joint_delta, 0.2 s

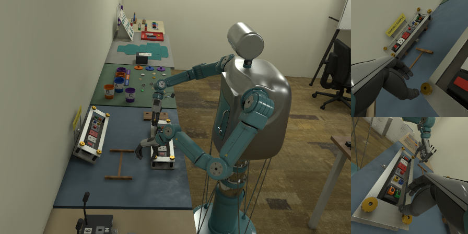R joints 40 58 -52 91 100 -55 -63, 441 -267 74, 2 6 -100, 26 96 7, 37, tips 18 20 124, 24 72 125, 7 73 125. L joints 29 19 -44 103 8 -72 34, 494 78 74, 7 -2 -100, -96 26 -7, 38, tips 13 -19 124, 21 -73 125, 4 -73 125. Torso joints 348. Base. Camera 526 1340 1023, -11 -87 -49, -99 7 9

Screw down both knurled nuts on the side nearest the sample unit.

R496510511470522481461499t498501500 L473509496544488475511498t501498500i500500500m500500500
